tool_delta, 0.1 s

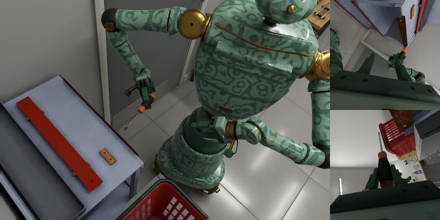R 50 844 624, 13 -30 -95, 35 91 -24, 33. L 247 826 500, -74 60 30, -60 -79 12, 56. Base. Camera 1838, 12 81 57, 99 -14 0

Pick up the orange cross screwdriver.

R471555497499490523467 L488510549500500500500 B500500500
